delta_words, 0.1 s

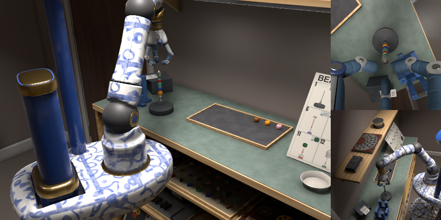R -56 472 1495, 0 100 0, -94 0 34, 29, tips 0 -22 133, 19 11 133, -20 11 133. Base. Camera 694, -2 42 91, 100 5 0

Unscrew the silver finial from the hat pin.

R down 4 cw 26 close 1t500500501i500500500m500500500
